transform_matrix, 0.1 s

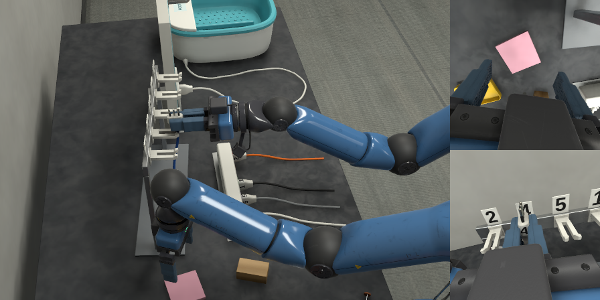R 766 155 322, 88 47 -7, 47 -88 0, 13. L 671 336 111, 0 0 -100, 20 -98 0, 94. Camera 221 953 1180, 34 -63 -70, -89 -46 -1
right matrix: 0.059 0.471 0.880 0.766 0.029 -0.882 0.470 0.155 0.998 -0.002 -0.066 0.322; gripper: 0.013
left matrix: 0.980 0.201 -0.002 0.671 0.201 -0.980 -0.004 0.336 -0.002 0.004 -1.000 0.111; gripper: 0.094

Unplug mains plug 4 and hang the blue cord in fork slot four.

right matrix: 0.059 0.471 0.880 0.777 0.029 -0.882 0.471 0.162 0.998 -0.002 -0.066 0.322; gripper: 0.000
left matrix: 0.980 0.201 -0.002 0.671 0.201 -0.980 -0.004 0.335 -0.002 0.004 -1.000 0.112
